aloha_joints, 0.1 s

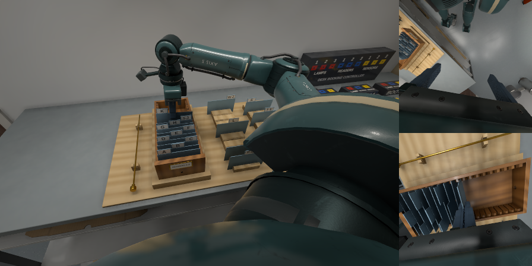R joints 72 62 -66 98 -96 95 -21, 473 -331 135, 4 6 -100, 82 -57 0, 1. L joints 164 32 -117 89 -31 110 -128, 310 167 513, 0 0 -100, 0 100 0, 110. Torso joints 426. Base. Head -46 44. Camera 86 -59 497, 49 -52 -70, -72 -69 0
[2.864, 0.557, -2.047, 1.546, -0.534, 1.925, -2.230, 1.00, 1.250, 1.076, -1.145, 1.711, -1.673, 1.664, -0.365, 0.01, 0.426, 0.000, 0.000, 0.000, -0.808, 0.773]

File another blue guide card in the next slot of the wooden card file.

[2.865, 0.556, -2.047, 1.546, -0.534, 1.925, -2.229, 1.00, 1.238, 1.032, -1.179, 1.686, -1.718, 1.682, -0.349, 0.00, 0.426, 0.000, 0.000, 0.000, -0.808, 0.773]
